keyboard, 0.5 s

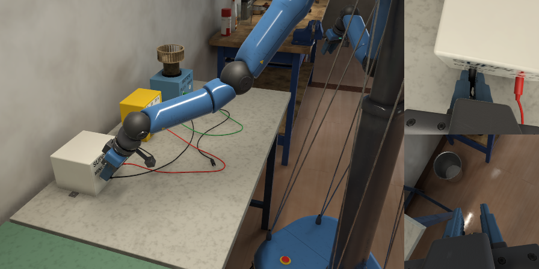R 589 558 1780, -17 86 47, 95 1 33, 28. L -293 671 946, -51 84 19, 33 -1 94, 11. Base. Camera 733, -1 49 87, 100 1 0

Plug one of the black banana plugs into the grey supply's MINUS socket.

L> d10 f3 s4 k1 l2 x11 B 1 1 -0.1
